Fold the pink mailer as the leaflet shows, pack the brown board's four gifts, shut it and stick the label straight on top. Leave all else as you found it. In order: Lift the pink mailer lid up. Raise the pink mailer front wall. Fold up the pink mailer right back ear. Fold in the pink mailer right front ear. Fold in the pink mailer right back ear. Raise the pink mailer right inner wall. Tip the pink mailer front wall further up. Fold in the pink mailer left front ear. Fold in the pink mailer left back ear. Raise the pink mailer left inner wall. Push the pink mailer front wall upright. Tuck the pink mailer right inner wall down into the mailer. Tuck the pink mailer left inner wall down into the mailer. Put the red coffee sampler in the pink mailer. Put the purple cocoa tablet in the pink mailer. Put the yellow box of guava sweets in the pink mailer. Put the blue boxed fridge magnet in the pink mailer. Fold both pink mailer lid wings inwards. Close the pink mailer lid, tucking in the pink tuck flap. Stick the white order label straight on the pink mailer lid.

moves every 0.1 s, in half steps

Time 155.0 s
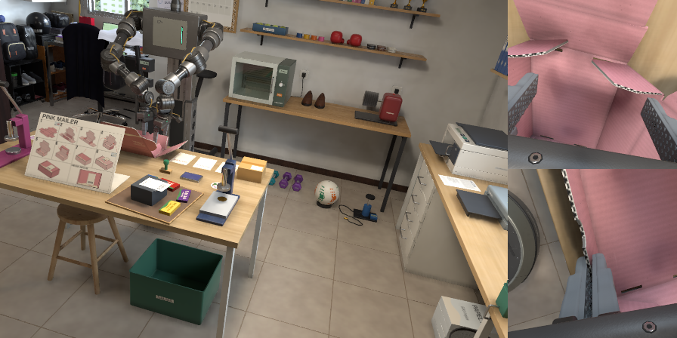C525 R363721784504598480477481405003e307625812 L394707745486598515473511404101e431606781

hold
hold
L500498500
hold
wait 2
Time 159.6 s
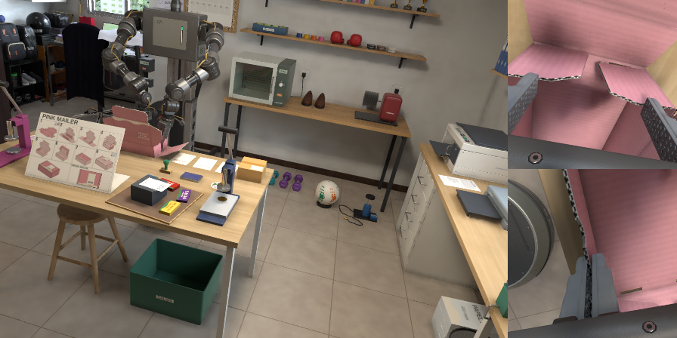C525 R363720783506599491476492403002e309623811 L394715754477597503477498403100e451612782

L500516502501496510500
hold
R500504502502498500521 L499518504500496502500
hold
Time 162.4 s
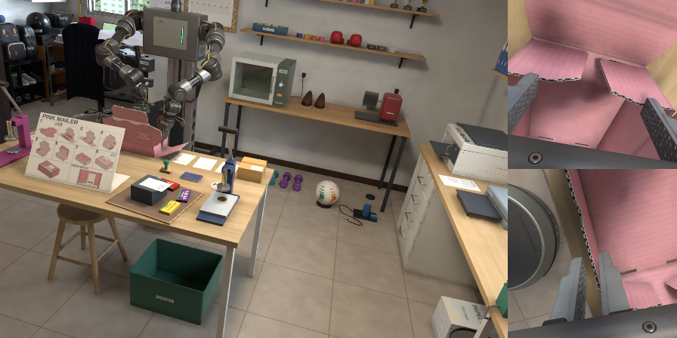C525 R358710784513599491469495405013e300618810 L394715754474596503480497402100e453613782

R411478496503542463500
R409480496505544461500
R411480496505542461500
R408480494505542461500
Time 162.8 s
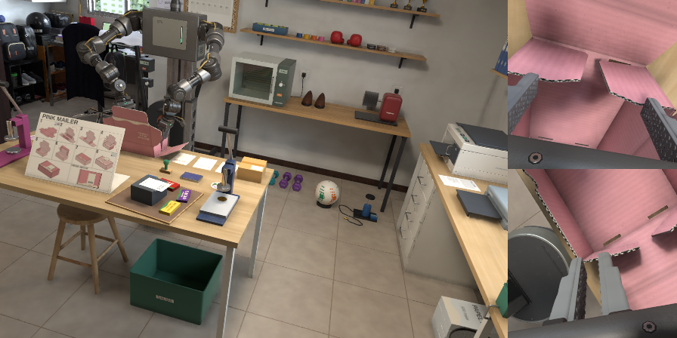C525 R340705783536592486443510419013e271620823 L394715754474597503480497402100e453613782

R408478494507544461500e395496588
R408478494509544462500
R404480494511544464500
R402486495512546466500
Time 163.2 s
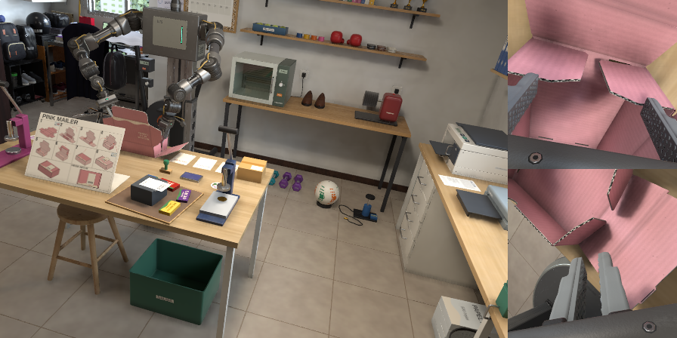C525 R320701782553582478425532442013e251619841 L394715754474596503480498402100e453613782

R410514490512546470500
R416546487514546472500
R420566486515548474500
R422572486515550476500
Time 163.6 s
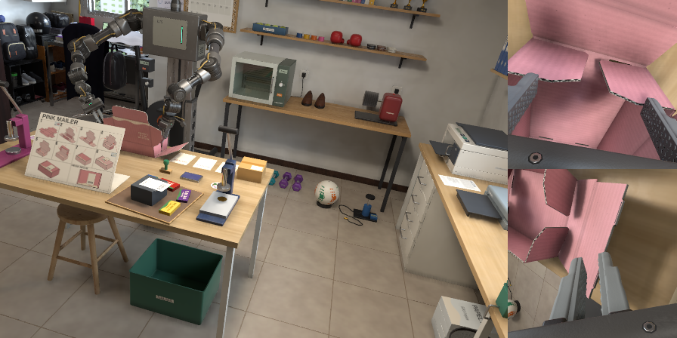C525 R302709780559574467419552473013e246623853 L394715754474596503480498402100e453613782

R442586489516550480500
R474594489516552482500
R523582473516554484500
R557558456514550486500e559558490
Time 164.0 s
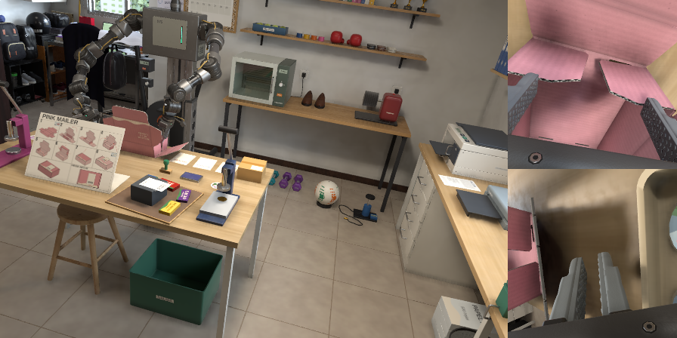C525 R300726776554570454424564509013e254636857 L394715754474597503480498402100e453613782

R552528463509532493500
R524510483
hold
R500502498500500500500
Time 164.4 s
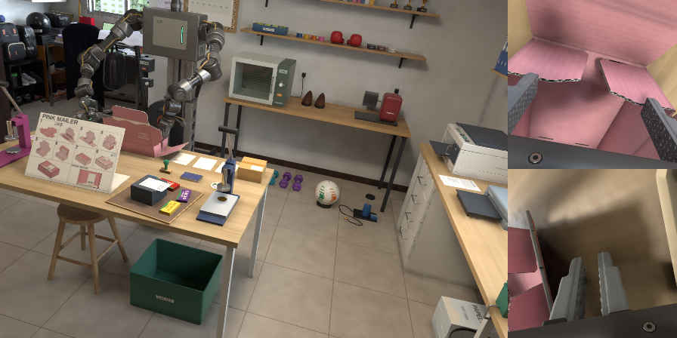C525 R304728773551571451427565518013e259640855 L394715754474596503480498402100e453613782

hold
hold
hold
R504498497
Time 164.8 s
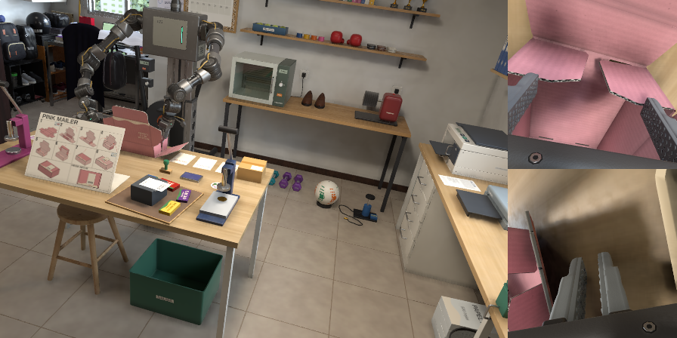C525 R304728773551571451427565518013e259640855 L394715754474596503480498402100e453613782

R509490495502500500511
R523454491501500496500
R541420487499500494527
R558416482497500490500
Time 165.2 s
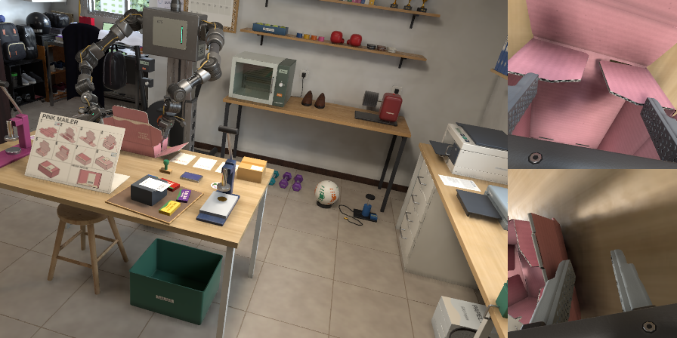C525 R310717771553569451429567518040e256637856 L394715754474596503480498402100e453613782

R572430478496500488514 L501518504498500500489
R585450475498500486500 L503518506
R593466474496500488518e529512474 L503518508500498500477
R586490477e538516469 L503518506500496500500
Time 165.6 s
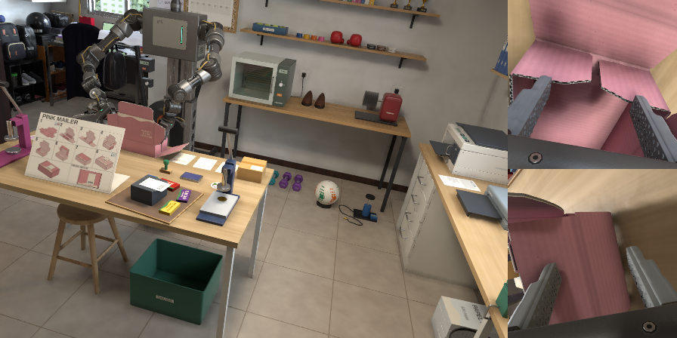C525 R328708767558564449434573517068e259638853 L394716755474596504481499402077e453614783

R572508480500498502512e542518470 L499516504500496500492
R556520485501500506500e543520474 L499518506
R543526486501502510500 L498518502500496500500
R531530488501504522500
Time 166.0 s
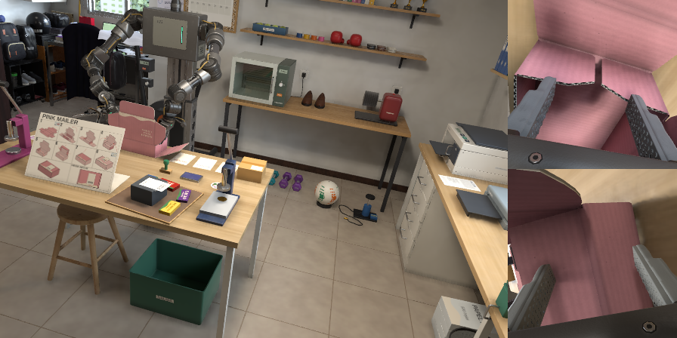C525 R338712764554567449430570518076e267642848 L394716755474596505483500401069e453614783

R525530489502504532500
R515518492501504524500
hold
R500506498
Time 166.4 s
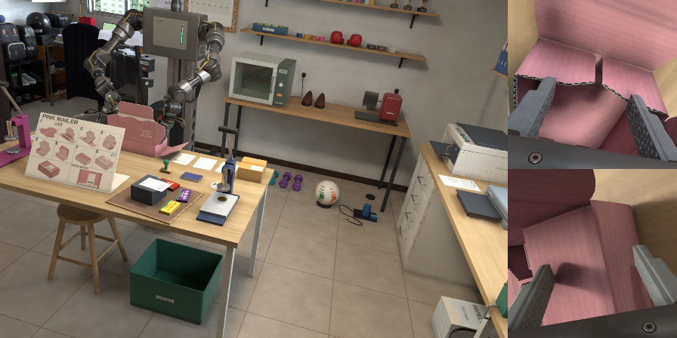C525 R341714763543573448422560520076e272643845 L394716756474596505483500401069e453614783

hold
R500506498503500504495
R503514496505502524500
R505520493506504544493
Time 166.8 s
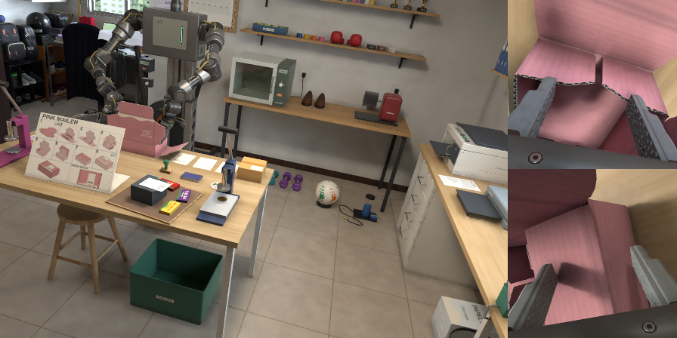C525 R341716763536578449417552521066e273643843 L394716756474596505484500401069e453614783

R505524491507504556500
R501524492506502560488e563492445
R497528492505502556500e568494451
R493530493504502548486e566498461 L500518500498500498500
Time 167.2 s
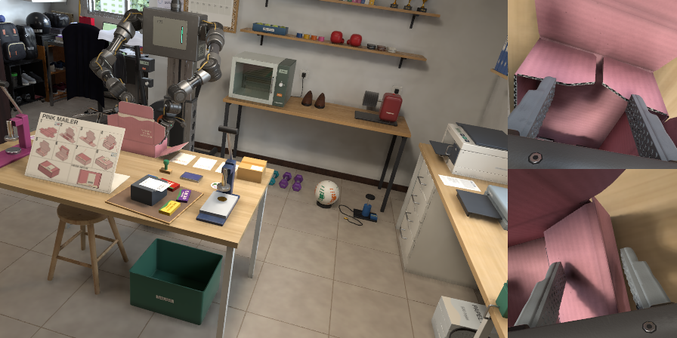C525 R341720761502587451404516524047e285642834 L394716756474596505484501401069e453614783

R489532495503502538500
R486530498501502526488
R490520499502500514500
R496510499
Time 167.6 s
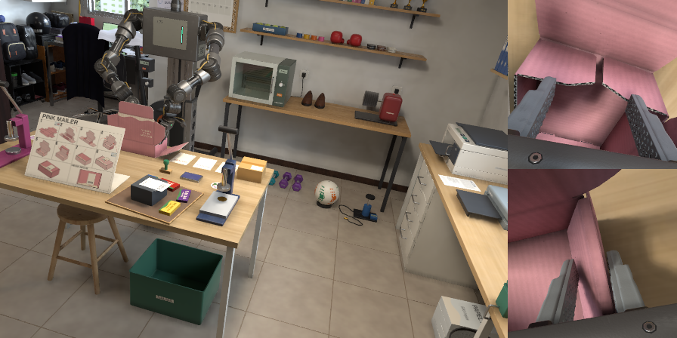C525 R340725761488587451403501524029e293642830 L394716756474597505484501401069e452614783

R500518498
R498532498500500502485
R492524501
R486514502502500500490
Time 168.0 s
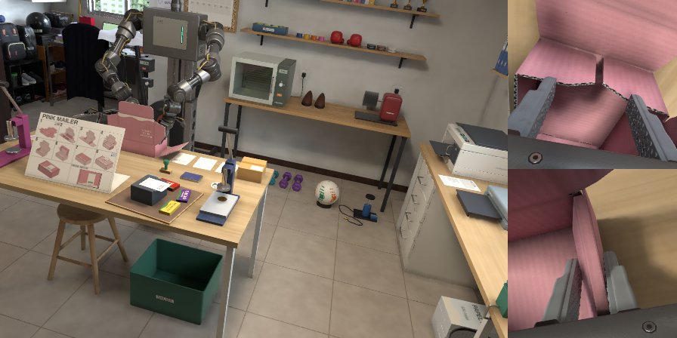C525 R340726761489586450403502524022e294643830 L394716756474597505484500401069e452614783

R486512502504502501490
R488510502503502504490
R490510501503500506490
R492510501503500506491
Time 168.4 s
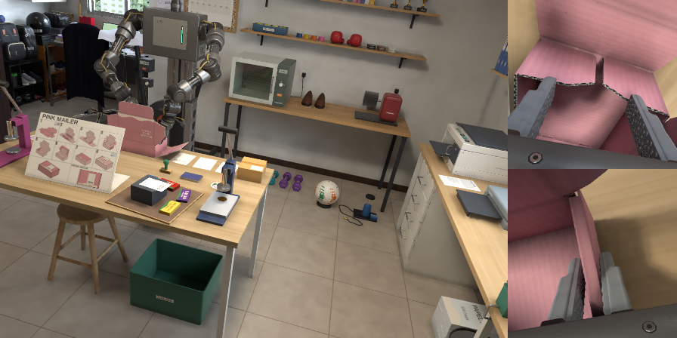C525 R339726762490586450403502524015e292643831 L394716756474597505484501401069e452614783

R494510501505500505492
R494510501504500503493
R498510498503502504495
R498510498502502502495
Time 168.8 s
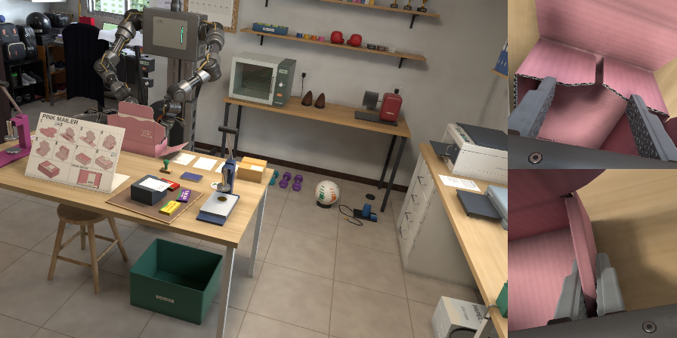C525 R338726762488586451403500524009e293643831 L394716756474597505484501401069e452614783

hold
R500512498502500500509
R500520498
R498528498
R498534498
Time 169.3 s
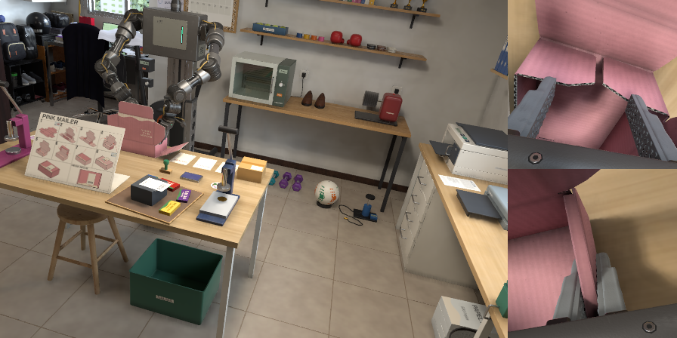C525 R338728762488587451403500524010e294643831 L394716756474597505484501401069e452614783

R500530498500502500509
R498528498
R498524498
R498528498
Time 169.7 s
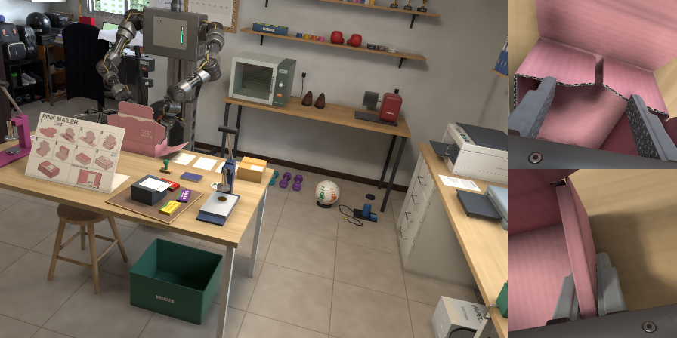C525 R338730762488587452403500525010e296644831 L394716756474597505484500401069e452614783

R498532498
hold
R499528496 L502520498
R499516496e502498498
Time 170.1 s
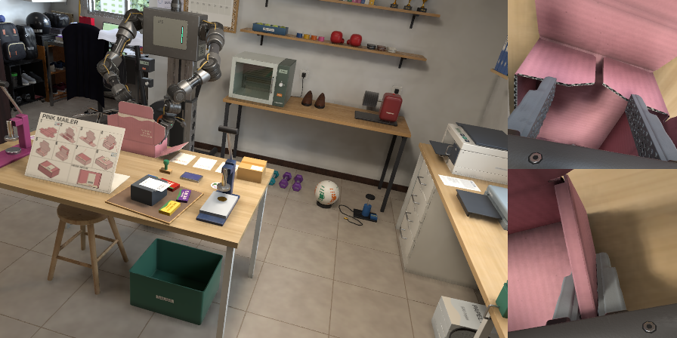C525 R338731762488588454403500525010e296644831 L394716756474596505484500401068e452614783

R499506496
R499504496
R497504496 L502518498
hold
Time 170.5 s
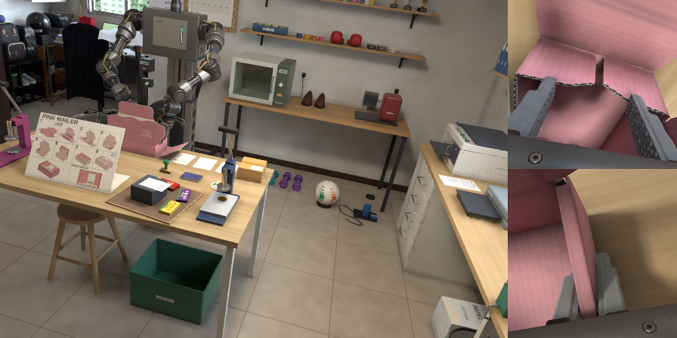C525 R338730762488587453403500525010e296643830 L394716756474596505484501401069e452614783

hold
R500508498498500500490 L502480498
L506446499498496500460
L528438494505480507460
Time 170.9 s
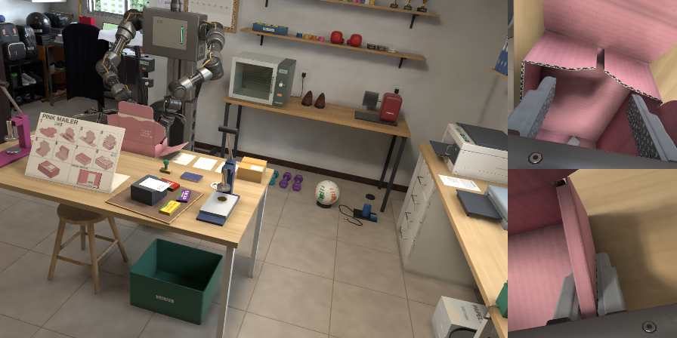C525 R338730762488587453403500525009e295643831 L395709756474596504486501401063e456611782

L558460498514460512460
L576474496518450514460
L580476496518448516472
L576476496518448518500
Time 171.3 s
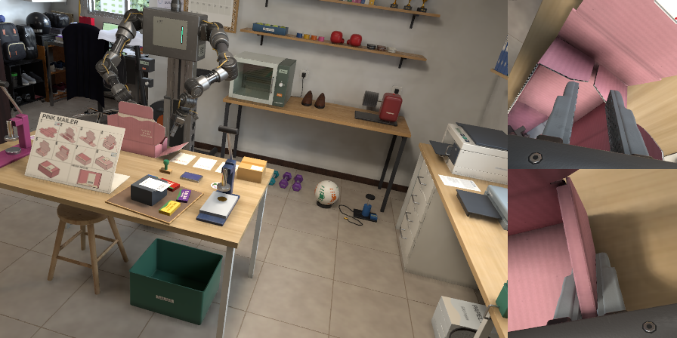C525 R338730762488587453403500525009e295643831 L410703755462593504520513403021e476610786

R498508498 L574478496518448518500
L571496489518448518500e578504542
L566516481519450520500e558514539
L557538474519448520500e537530536
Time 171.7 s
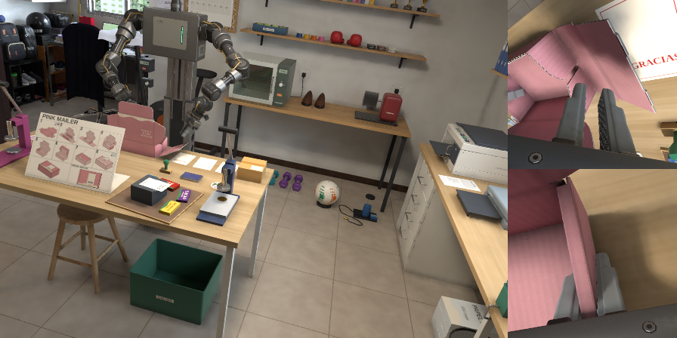C525 R338730762488587453403500525009e295643830 L425703753450586499551530420014e492611795

L548552469519448520500
L540558469517450520500
L536560469517450520500
L520560471519450520500
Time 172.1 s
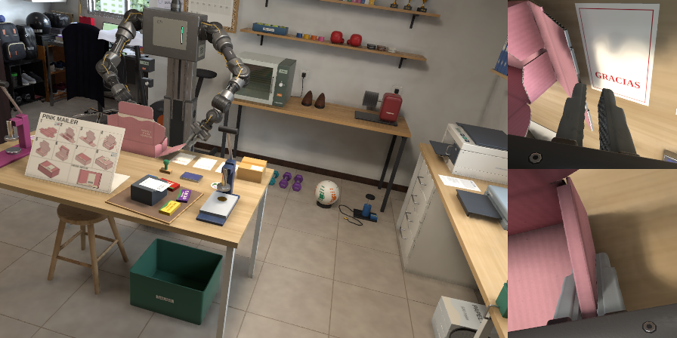C525 R338730762488587453403500525009e295644831 L433714747440579490571547447014e494621801

L498560472519452522500
L469554478519450522500
L450544486519454520500
L461526493512470513500
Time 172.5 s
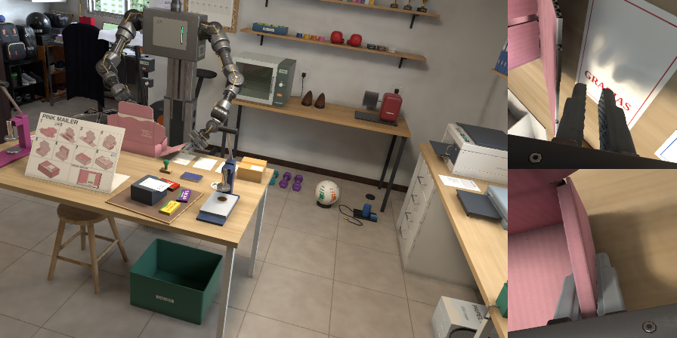C525 R338730762488587453403500525009e295644831 L427724743433572480574564480014e486633805

hold
hold
L498502500
hold
hold
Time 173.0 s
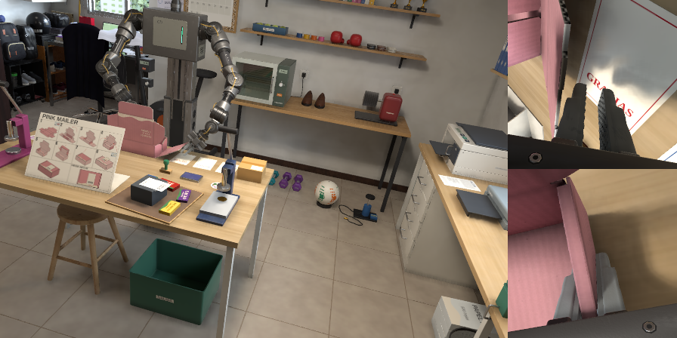C525 R338730762488587453403500525009e295644831 L426725743433571478574564481014e485634806

L496502499
L496502499
hold
hold
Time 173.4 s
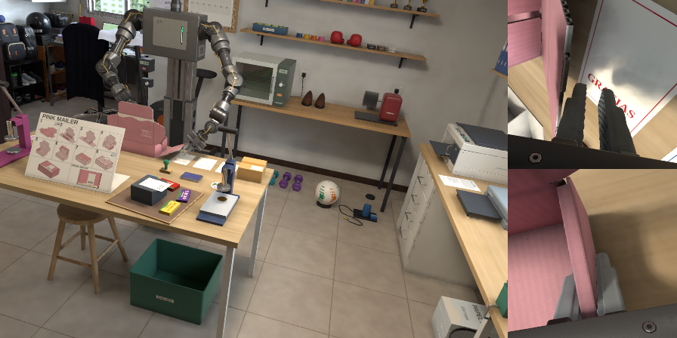C525 R338730762488587453403500525009e295644831 L425725743433571478574564481014e484634806

L501506494
L499504490500500500511
L481470496500500502500
L462432505503500506526
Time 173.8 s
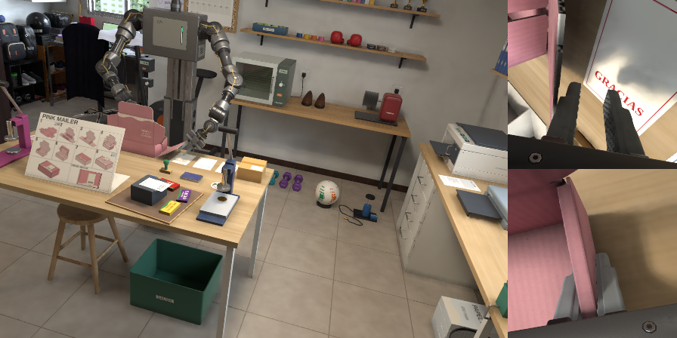C525 R338730762488587453403500525009e295644831 L423721742433570478574565481031e484634805

L445422513503500510500
L432434517504500512512e521488503
L418454521504500512500
L410468520502500512518
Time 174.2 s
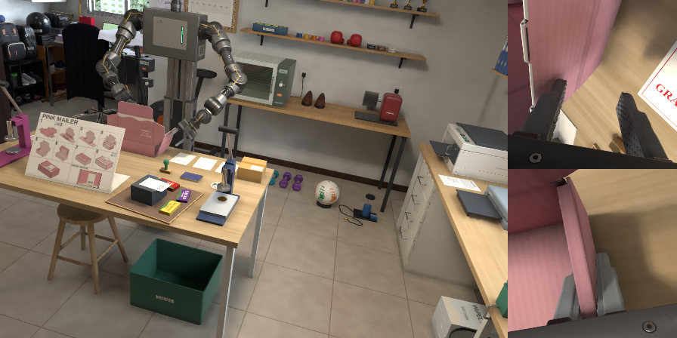C525 R338730762488587453403500525009e295643831 L408708746427566480569571483057e489632806

L414492521
L428508518500500500512
L443520511499500494500
L455526508497500490500
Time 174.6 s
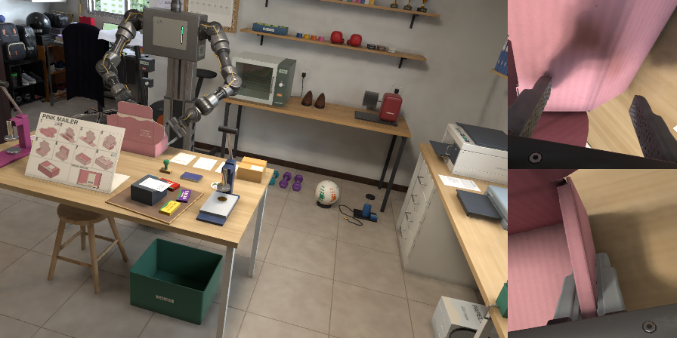C525 R338730762488587453403500525009e295643831 L395710749428566479569570483076e483636806

L466530504491498481500
L472530502486496470496
L480528499483494460500e468500484
L485526496482496452490
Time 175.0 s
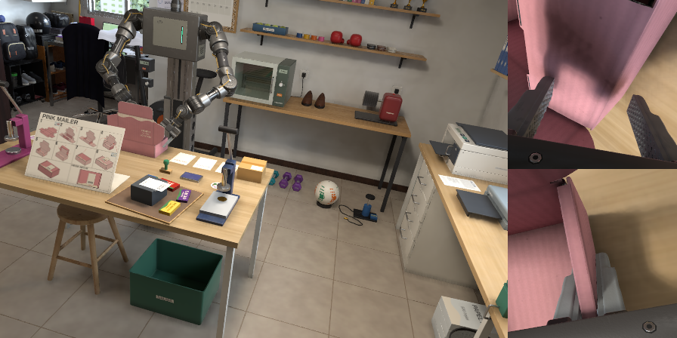C525 R338730762488587453403500525009e295643830 L390716750445578470583551479067e476638805

L493524495481496446500
L497524492479496446488
L501526492479498450500
L505530491482498456486
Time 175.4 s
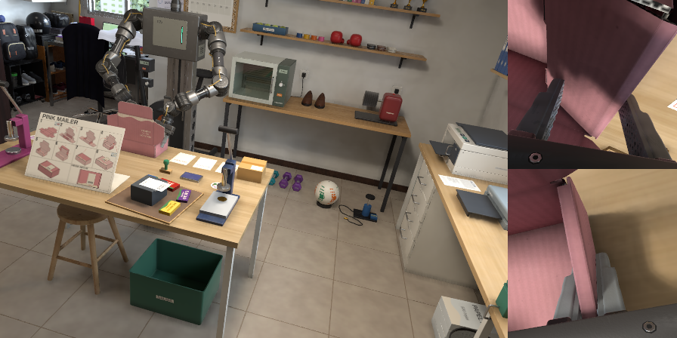C525 R338730762488587452403500525009e295643831 L389720749475587457596516475047e465638801

L509532493485500466500
L511530492491500477488
L509520495494500487500
L502510498
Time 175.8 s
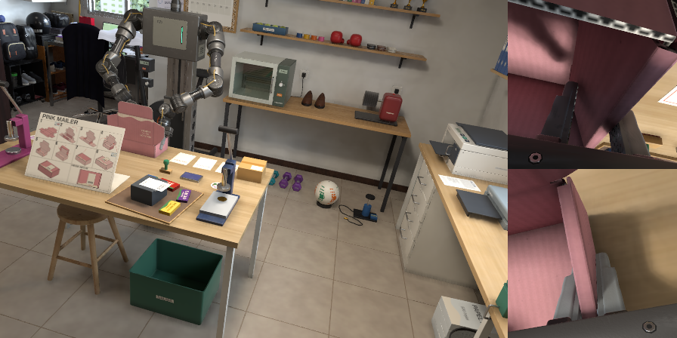C525 R338730762488587453403500525009e295643831 L390724748488586451597500475029e458640800

L500518498
L502532498502500500490
L508524497502500500485
L514516496502500500490
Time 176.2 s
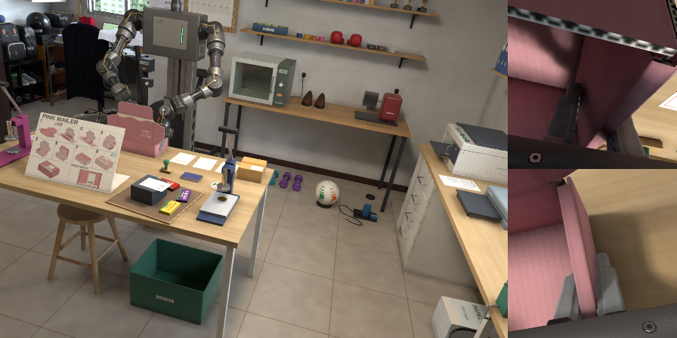C525 R338730762488587453403500525009e295643830 L390726748486586452597502475023e458640801

L514512496501500496490e503496496
L512510496499500494490
L510508497499500494490
L510508497501498494490
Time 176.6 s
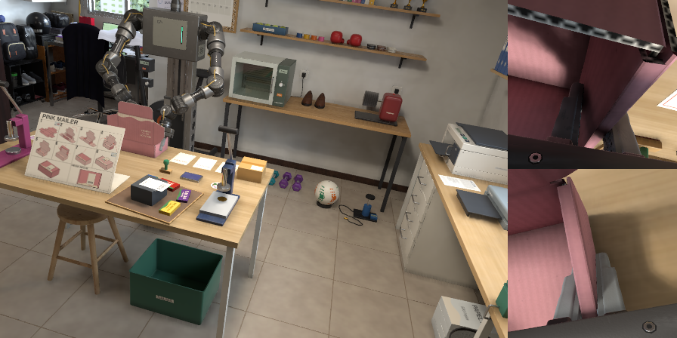C525 R338730762488587453403500525009e295644830 L391726747485586452597502475018e459639800

L508510499501498494491
L508510499499500494491
L506510499499500494492
L502510500501500496494
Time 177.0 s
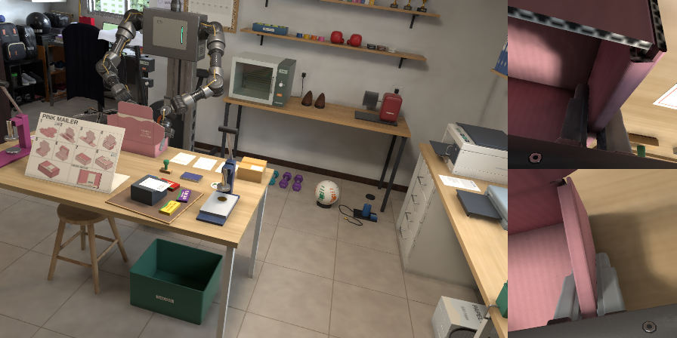C525 R338730762488587452403500525009e295644830 L392726747488586451597500475009e459639800

L498510500502500500495
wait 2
L500520500502500500509
L500528500
L500536500
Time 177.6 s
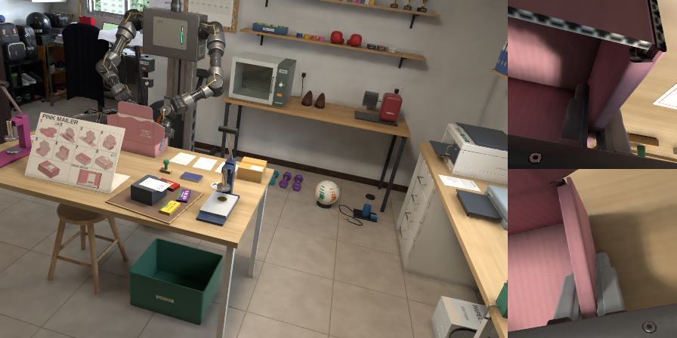C525 R338730762488587452403500525009e295643830 L392726747487586451597500475010e459639800

L500542498
L500530498500500500509
L500526500
L500528498
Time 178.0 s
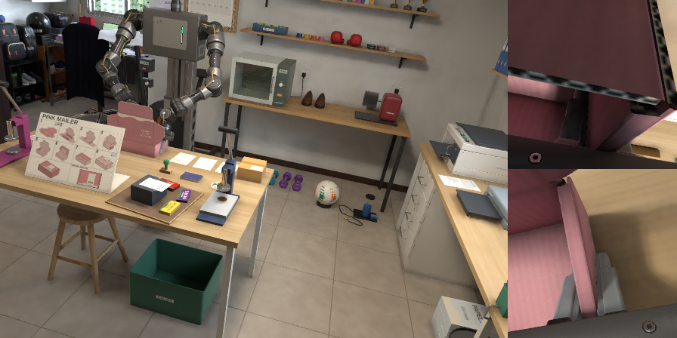C525 R338730762488587453403500525009e295643830 L392730747488587452597500475010e456641801

L500532498
hold
L499528496
L499516496
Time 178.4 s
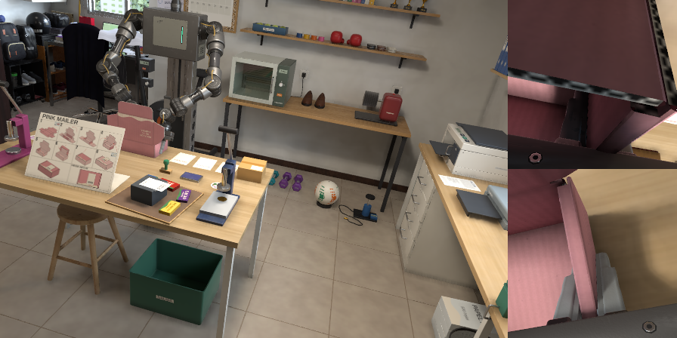C525 R338730762488587453403500525009e296643830 L392731748488588454597500475010e455641801

L499506496
L499504496
hold
hold
